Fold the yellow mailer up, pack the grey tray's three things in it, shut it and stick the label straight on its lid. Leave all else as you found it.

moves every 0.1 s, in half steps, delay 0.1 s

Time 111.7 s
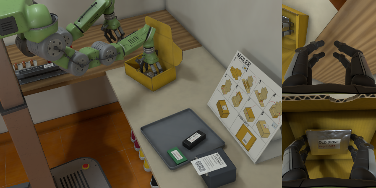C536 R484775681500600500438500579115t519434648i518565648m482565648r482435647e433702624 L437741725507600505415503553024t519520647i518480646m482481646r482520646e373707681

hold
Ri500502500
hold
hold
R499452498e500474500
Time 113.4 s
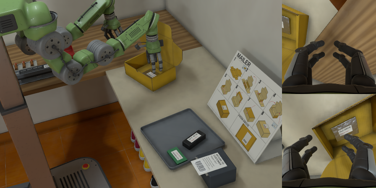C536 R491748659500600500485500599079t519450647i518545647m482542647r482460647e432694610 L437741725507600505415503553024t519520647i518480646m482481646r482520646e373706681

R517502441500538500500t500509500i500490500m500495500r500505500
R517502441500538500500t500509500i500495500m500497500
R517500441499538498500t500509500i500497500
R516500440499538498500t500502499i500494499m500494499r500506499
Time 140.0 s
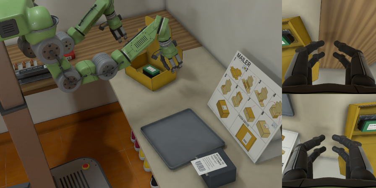C536 R515739637520597515432503573021t519481646i518518646m482518646r482482646e437705596 L444739728520597516453495588024t519520647i518480646m482481647r482520646e374714680

hold
R499498498
Re512518507
R497498499
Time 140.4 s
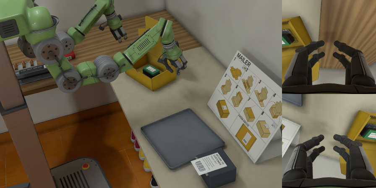C536 R517739635521596516426505567024t519480647i518520647m482520647r482480647e438706595 L444739728520597516452495588024t519520647i518480646m482481647r482520646e374714680

hold
hold
hold
hold
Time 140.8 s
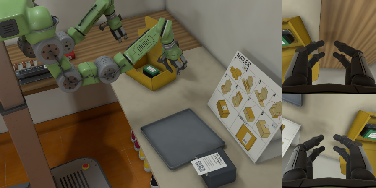C536 R517739635521596516426505567024t519480647i518520647m482520647r482480647e438707595 L444739728520597516453495588024t519520647i518480646m482481647r482520646e374714680

R496498501
Re508508505
hold
hold
hold
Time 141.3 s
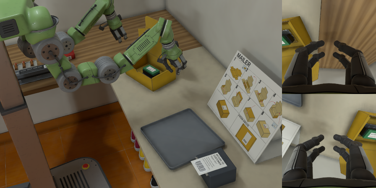C536 R516739635521596516426505567024t519480647i518520647m482520647r482480647e438707596 L444739728520597516453495588024t519520647i518480646m482481647r482520646e374714680

B500499501
B503491509
B508477523
B513463536
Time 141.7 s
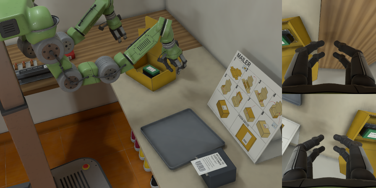C536 R517738637521596516425505566024t519480647i518520647m482520647r482480647e439707595 L443739728520597516451495587024t519520647i518480646m482481647r482520646e374714680

L508498490 B516455543
B515457541
B511467531
B505484515
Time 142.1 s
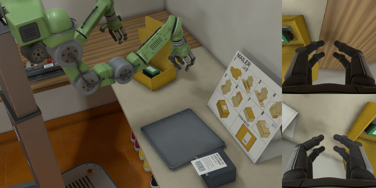C536 R529740642518597519417504556024t519480647i518520647m482520647r482480647e456707593 L444739723517597520440494580024t519520647i518480646m482481647r482520646e380714668

hold
hold
hold
hold
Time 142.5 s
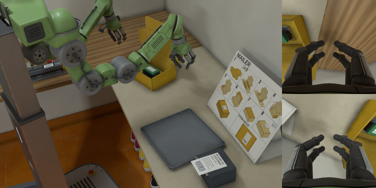C536 R526738645519596519417505555024t519480647i518520647m482520647r482480647e456707593 L441739726518597519440496580024t519520647i518480646m482481647r482520646e380714667

hold
hold
R501500497
hold
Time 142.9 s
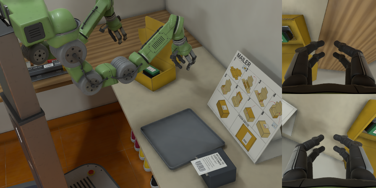C536 R528739643518597519417504556024t519480647i518520647m482520647r482480647e456707593 L443739724517597519440495580024t519520647i518480646m482481647r482520646e380714667

hold
hold
R496488501513472506500 L521470481505522504500
R492478503525442512500 L544440464510546508500
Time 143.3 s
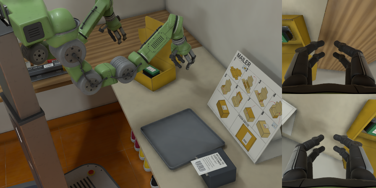C536 R527738644515596523413502549024t519480647i518520647m482520647r482480647e457707592 L444737724517597519445494583024t519520647i518480646m482481647r482520646e381713667

R491472501531430515500 L555426457513556508500
R491472501531430515500 L554428458511556510500e538450499
R492474505531430515500e556464490 L552428459511556510500
R494474509533430514500 L550426460510556508500
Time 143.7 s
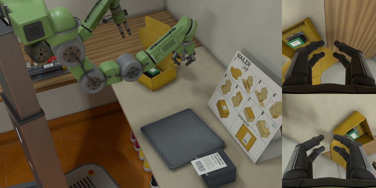C536 R525732646487588545401486499024t519480647i518520647m482520647r482480647e466700588 L456721715519596520484483597024t519520647i518480646m482481647r482520646e389703667

R497482514530430514500 L549432461510556508500
R506478520530434509500 L550428463512554507500
R516484532527444497500 L544436464510550508500e537448498
R531486547522456483500e555436536 L539444468509544506500e532450498
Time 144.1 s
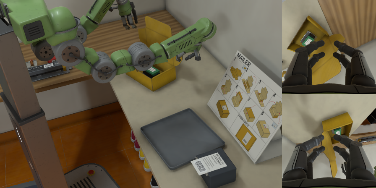C536 R526729651458577549415485450024t519480647i518520647m482520647r482480647e480688591 L467707707521596520523476594024t519520647i518480646m482481647r482520646e397692667

R532486549517468479500e542430535 L539448472509542506500e534452497
R517488530510484486500e521452522 L551448476510550508500e546448501
R501494509503496493500e504484507 L567452482511556510500e557446506
R497498499e498502501 L582466494512558507500e564452511
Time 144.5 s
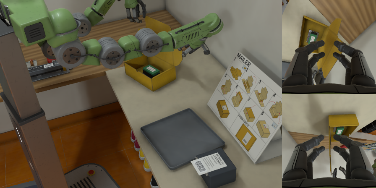C536 R530727657457576549423497437024t519480647i518520647m482520647r482480647e486678596 L476698702521596519553473581024t519520647i518480646m482481647r482520646e403684666

Re500502500 L579482504510550505500
Re501502502 L547494505507530503500e535484510
Le512496504
hold
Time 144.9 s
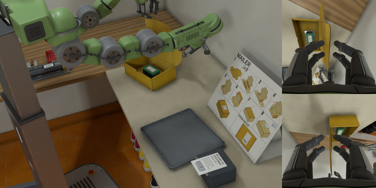C536 R531728657458576549422497437024t519480647i518520647m482520647r482480647e485679596 L490695702522596518575472560024t519520647i518480646m482481647r482520646e414675668

hold
hold
hold
R493498497 L500504500
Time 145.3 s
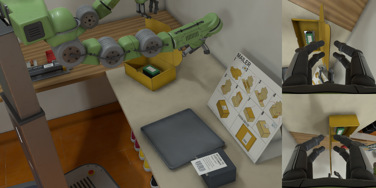C536 R530727657458577549422498437024t519480647i518520647m482520647r482480647e485679596 L489695703523596518574471560024t519520647i518480646m482481647r482520646e414676668

hold
hold
L496498501
hold
hold
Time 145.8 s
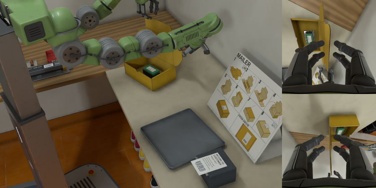C536 R530727657458577549422498437024t519480647i518520647m482520647r482480647e485680596 L490695703523596518574471560024t519520647i518480646m482481647r482520646e414676668

L501512502
L505530504500502500500
L508544505
L508546505t500499500m500501500r500499500
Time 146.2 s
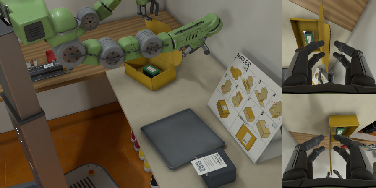C536 R530727657458577549422498437024t519480647i518520647m482520647r482480647e485680596 L491700703523596518575471560024t519520647i518480646m482481647r482520646e415680668

L504532502502502499500t500495500i500504500m500505500r500495500
hold
Lt500495500i500504500m500505500r500495500
Lt500495500i500504500m500505500r500495500
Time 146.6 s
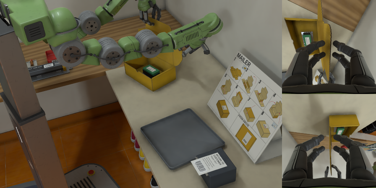C536 R530727657458577549422498437024t519480647i518520647m482520647r482480647e485680596 L492705704523596518575471559016t519516647i518483646m482484647r482516647e415684668

R493498497 Lt500495500i500504500m500505500r500495500
Lt500495500i500504500m500505500r500495500
Lt500495500i500504500m500505500r500495500
Lt500495500i500504500m500505500r500495500
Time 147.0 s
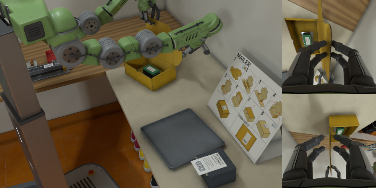C536 R530728657458577549422498437024t519480647i518520647m482520647r482480647e485680596 L492705704523596518575470559006t519510647i518487646m482490647r482511647e415683668

Lt500495500i500504500m500505500r500495500
Lt500500499i500504501m500500499r500495500
Li500505500m500500499r500500499
Lt500494497i500505497m500509496r500493496
Lt500487495i500513493m500518493r500485492
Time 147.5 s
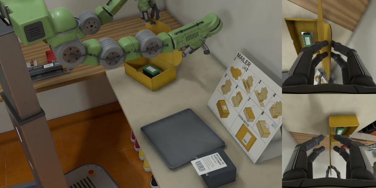C536 R530727657458577549422498437024t519480647i518520647m482520647r482480647e485680596 L492705704523596518575471559001t519508646i518491647m482491647r482508647e415683668

L496500501t500482492i500520489m500524488r500476488
L483500489503500493500t500482492i500521489m500524488r500476488
L464504474510500486500i500521489m500524487r500477488
L455510467516500480500t500484492r500478488
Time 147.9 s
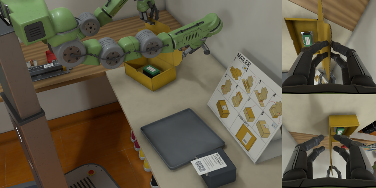C536 R530728657458577549422498437024t519480647i518520647m482520647r482480647e485680596 L489705702528594521574465558000t519506647i518492646m482492647r482506646e410688666

L458516468521500474500
L466524474526498466500
L472534480529498460500
L480542484532500458500
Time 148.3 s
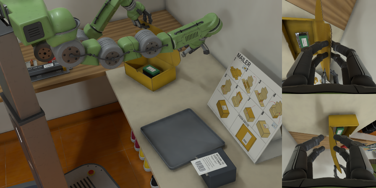C536 R530727657458577549422498437024t519480647i518520647m482520647r482480647e485680596 L482707696549579538561438549000t519506647i518493645m482493646r482506646e396709657

L485550488535500458500
L492556495533500459500
L498556501530500461500
L502546503528500465500
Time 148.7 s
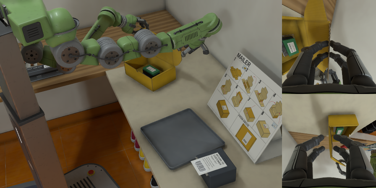C536 R530727657458577549422498437024t519480647i518520647m482520647r482480647e485680596 L480713695567553552541415533000t519506647i518493646m482493646r482506646e381725651

L502540503527498468500t500485493i500519490m500522489r500480490
L496538498520500475500t500493497i500509496m500511495r500491496
L487538492512502485500t500501500i500501500m500501500r500500501
L487538492506500494500i500500499m500499499r500501500
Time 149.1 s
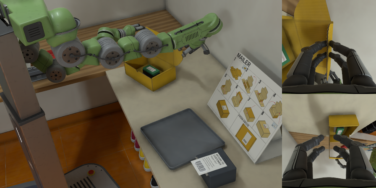C536 R530727657458577549422498437024t519480647i518520647m482520647r482480647e485680596 L480720695576528559522404518000t519506647i518491647m482491647r482506646e364735647

L492538495t500502500i500499499m500499499r500502500
L497538499500500500500t500502500i500499499m500498499r500502500
L500538500t500503499i500497499m500497499r500503499
L501538502t500509499i500490500m500490500r500509500
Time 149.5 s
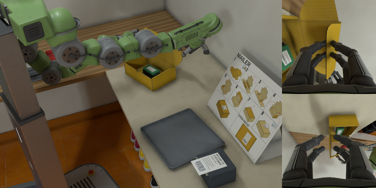C536 R530727657458577549422498437024t519480647i518520647m482520647r482480647e485680596 L479727694576527559521404517007t519512647i518489646m482489647r482512647e360737647

L501540502t500511499i500487500m500488500r500510499
L501530502t500510499m500491500r500509499
L499518503i500497500m500497500
L499508503t500504499i500499500r500502499
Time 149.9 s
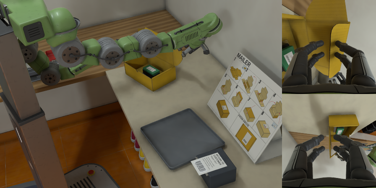C536 R530727657458577549422498437024t519480647i518520647m482520647r482480647e485680596 L480732694576527559521404517031t519525646i518477646m482479646r482526647e359737646

L498506501t500493498i500509497m500509497r500489497
L492492495t500491499i500509498
L485474491t500491499r500487498
L483458489498500504500i500503500
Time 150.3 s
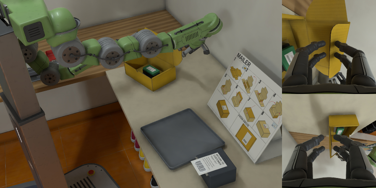C536 R530727657458577549422498437024t519480647i518520647m482520647r482480647e485680596 L479731694576527559521404517019t519520645i518485644m482486644r482521645e359737646

L486450490497500507500t500496499i500502500m500502500r500494499
L471450481493500507500t500496499m500503500
L443460468491500508500i500502499r500496499
L424472493478506514500t500497500i500503499m500503500r500495499
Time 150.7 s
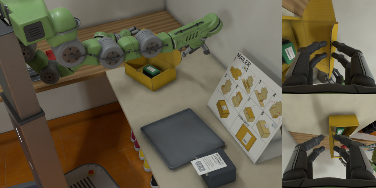C536 R530728657458576549422498437024t519480647i518520647m482520647r482480647e485680596 L472721689574534558526406521012t519515645i518487644m482489644r482515644e357735646

L421482537461512521500t500499501i500501500m500499501r500497500
L427484567449516524500t500506502i500492503m500490503r500507502
L434486574446518523500r500508503
L446490578444520524500
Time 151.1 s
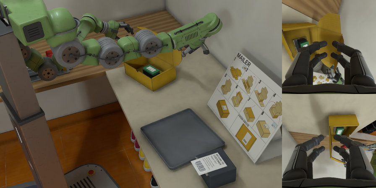C536 R530727657458577549422498437024t519480647i518520647m482520647r482480647e485680596 L456718699572561534543423546019t519518646i518483646m482483646r482517646e359728648

L457496585441522527500
Re500500500 L482502586444522527500e581430617
L510512582447520525500
L535520575450518523500e578432623
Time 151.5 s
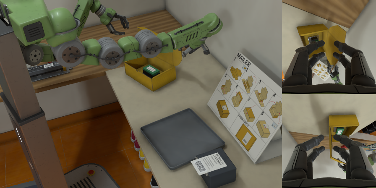C536 R530727657458577549422498437024t519480647i518520647m482520647r482480647e485680596 L453720716561579495563455563024t519520646i518480647m482480647r482519647e374713670

L544524567455516522500
L545526562460514519500
L540524550465510516500
L535520539471508514500
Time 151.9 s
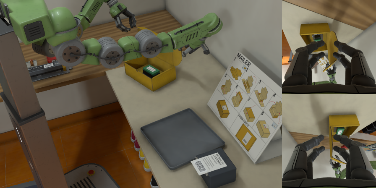C536 R530728658458577549422498437024t519480647i518520647m482520647r482480647e485680596 L461724730547580464575486565024t519520646i518480647m482480647r482519647e388697692

L533518536474508512500
L528518532476508511500
L517512515
L507506500497500502500
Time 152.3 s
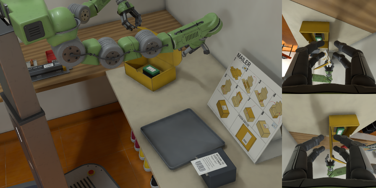C536 R530728658458577549422498437024t519480647i518520647m482520647r482480647e485680596 L467727737539576448579502562024t519520646i518480647m482480647r482519647e397684706

hold
hold
hold
hold
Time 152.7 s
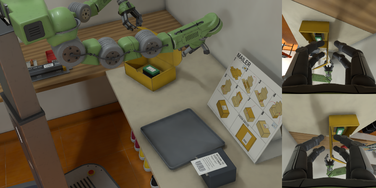C536 R530727657458577549422498437024t519480647i518520647m482520647r482480647e485680596 L467727736539576448578502562024t519520646i518480647m482480647r482519647e397685705

L499502496
L498500494
L498498494
hold
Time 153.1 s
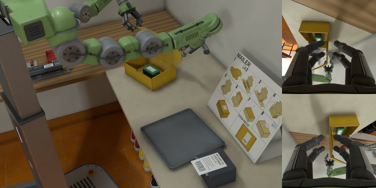C536 R530728657458577549422498437024t519480647i518520647m482520647r482480647e485680596 L467728736539576448578502562024t519520646i518480647m482480647r482519647e397685705

hold
hold
R484516505501500497500 L504516483502500499500
R471532514502500496500 L510532472503500498500
R465542516503500498500 L513540465
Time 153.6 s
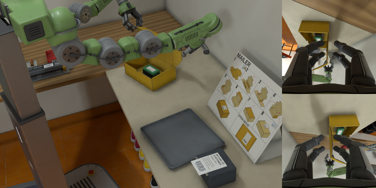C536 R530728658459577549422498437024t519480647i518520647m482520647r482480647e484682596 L468729735539576449578501562024t519520646i518480647m482480647r482520647e397687704

R468540516505502497500 L515538464503500498500
R469542518 L515542464502500496500
R470538517502502496500t500503500i500497500m500497500r500504500 L513538468502500496500t500498500i500503500m500503500r500497500
R480522510t500505500i500494500m500495500r500506500 L507522478t500495500i500505500m500505500r500494500
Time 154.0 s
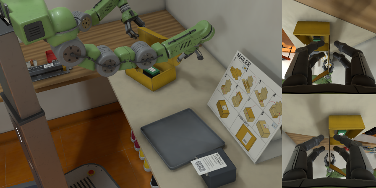C536 R523739663461577551422502438024t519480647i518520647m482520647r482480647e476696596 L472739727541577450579498562024t519520646i518480647m482480647r482519647e397698697

Rt500505500m500495500 Li500505500
Rt500505500i500494500m500495500r500506500 Lt500495500i500505500m500505500r500494500
R498498497t500505500i500494500m500495500r500506500 Lt500495500i500505500m500505500r500494500
Rt500505500i500494500m500495500r500506500 Li500505500m500505500r500494500
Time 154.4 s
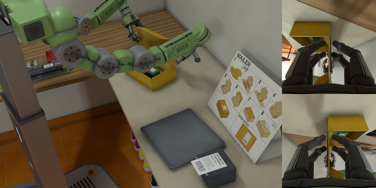C536 R521741664462577552421503438011t519486647i518513647m482515647r482486647e476698596 L472741726541577451578498562013t519514646i518486647m482485647r482513647e397699697

Rt500505500i500494500m500495500r500506500 Lt500495500i500505500m500505500r500494500
Rt500505500i500494500m500495500r500507500 Lt500495500i500505500m500505500r500500499
Rt500505500i500495500m500495500 Li500505500m500505500
Rt500501500i500499499m500495500r500501499 Lt500495500i500505500m500505500
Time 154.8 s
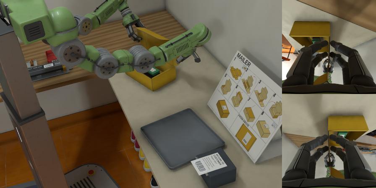C536 R521741664462577552421503438001t519492647i518508648m482509647r482492648e476698596 L472741726541577451578498562001t519509647i518491647m482491647r482509647e397699697

Rt500504498i500492496m500495497r500508496 Lt500497498i500505497m500505497r500493498
Rt500509495i500485492m500488493r500515492 Lt500492496i500512494m500512494r500485495
Rt500514493i500479489m500482490r500523488 Lt500487493i500519489m500518490r500479491
Rt500514493i500479489 Lt500487493
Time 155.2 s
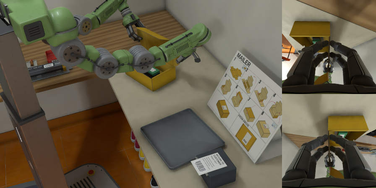C536 R521741664462577552421503438000t519493646i518507647m482507646r482493647e476698596 L472741726541577451578498562000t519508646i518493646m482493646r482507646e397699697

Ri500479489m500482491
R494496494500504500500 L495498496502494499500m500518490
R491498494500512500500 L493498493500486500500
R486498490503528501500 L488498489500472500500
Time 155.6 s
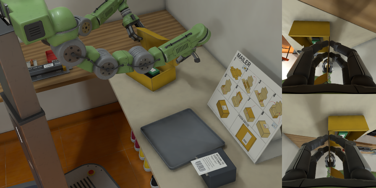C536 R521741664464577553419503441000t519493646i518507647m482507646r482494647e474700595 L472741725544577453575498566000t519507646i518493646m482493646r482507646e396701695

R480498487503542501500 L482500483500460500500
R471498485501554502500 L479500475500446500500
R466498489501562502500 L480500470499436498500
R464500492501568502500 L484500468499430498500
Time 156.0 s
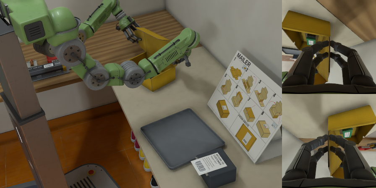C536 R517741661486576563403503475000t518493647i518506646m482508646r482494647e459716588 L469741722558576472546497589000t519508646i518494646m482493646r482506646e385712681

R460500497504574502500 L488500463499426498500
R459502503506576501500 L494502458498424497500
R459502507504576499500 L499502458498426494500
R463504512506574498500 L503504460500426493500
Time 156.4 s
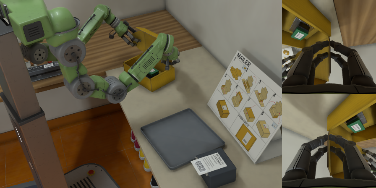C536 R510741661521575563405503530000t519493647i518506646m482507646r482494647e439728583 L467741715566575506494498600000t519507646i518494646m482493646r482507646e373722662

R466504517506570498500 L507504462501428494500
R470502520504564499500 L511502466499434496500
R475500521506558501500i500481490r500520489 L515500471498442497500
R479504519509548496500 L511502473502454492500
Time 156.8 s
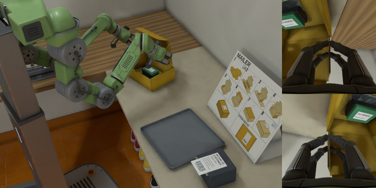C536 R505742663546573550426502567000t519493646i518506646m482507646r482494647e429731582 L468742710559573534452498588000t519507646i518494646m482493646r482507646e369724654

R479508511512536490500 L505508475506464484500
R478514503517524482500 L496514476512476478500
R480520494521514477500 L490520478519486474500
R481526489524504470500 L485524481524496470500i500517492m500517492
